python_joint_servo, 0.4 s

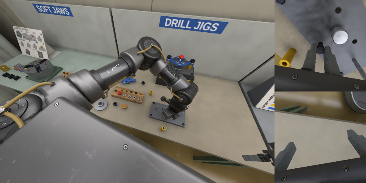R joints 113 72 -120 130 -79 0 115, 361 -441 170, 0 0 -100, -51 86 0, 110. L joints 90 -12 -118 93 -62 -1 66, 411 -52 51, 0 -1 -100, 78 -62 0, 16. Torso joints 773. Base. Head 27 54. Camera 116 33 660, 52 27 -81, 45 -89 0
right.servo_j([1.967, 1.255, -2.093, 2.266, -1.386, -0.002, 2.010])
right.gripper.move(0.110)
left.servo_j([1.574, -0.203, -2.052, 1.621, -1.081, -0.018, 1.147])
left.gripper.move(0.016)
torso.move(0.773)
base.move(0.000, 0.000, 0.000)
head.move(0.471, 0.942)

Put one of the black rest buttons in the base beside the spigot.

left.servo_j([1.569, -0.204, -2.056, 1.615, -1.078, -0.022, 1.143])
left.gripper.move(0.000)
